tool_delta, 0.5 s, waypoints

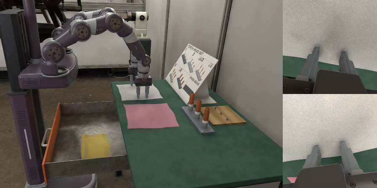R 28 579 1255, 0 100 0, 98 0 22, 41. L -18 579 1455, 0 100 1, -97 0 -24, 42. Base. Camera 1414, 2 41 91, 100 -4 0

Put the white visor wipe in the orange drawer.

R500500506 L501500505 B500500500
